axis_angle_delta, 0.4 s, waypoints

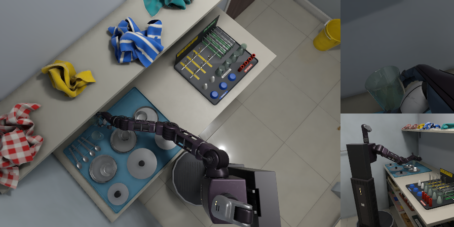R 720 -387 97, 80 33 -51, 40 -92 3, 41, tips 12 10 104, 21 64 105, 5 63 105, -8 34 48, -18 34 44. Base. Camera 281 -178 1290, 0 -21 -98, -100 0 0

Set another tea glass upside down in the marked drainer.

position: -14.7 -7.0 4.4; rotation: -0.99 -0.06 -0.10 27.0; gripper: 2.6; thumb: 0.1 1.3 -0.2; index: -0.1 -0.7 -0.1; middle: 0.0 -0.6 -0.2; ring: -0.1 0.1 -0.1; little: 0.0 0.1 -0.1
base: 0.0 0.0 0.0
